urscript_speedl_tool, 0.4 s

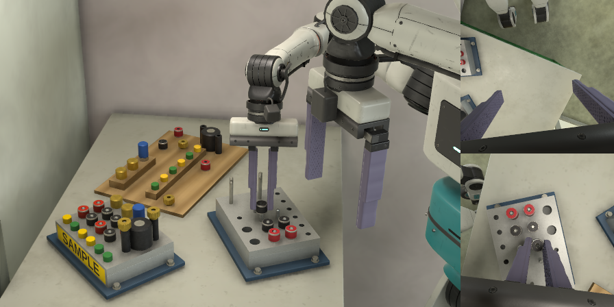R 69 798 1281, -1 97 -26, -100 0 3, 21. L 155 550 909, 0 100 0, 40 0 -91, 128. Base. Camera 894, 0 47 88, 100 -1 0

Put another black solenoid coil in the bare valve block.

speedl(in_tool([-0.006, 0.000, 0.022, 0.00, 0.00, 0.00]), a=5) # right
rq_move(231) # right
speedl(in_tool([0.000, 0.000, 0.000, 0.00, 0.00, 0.00]), a=5) # left
rq_move(0) # left
set_base([0.000, 0.000, 0.000])
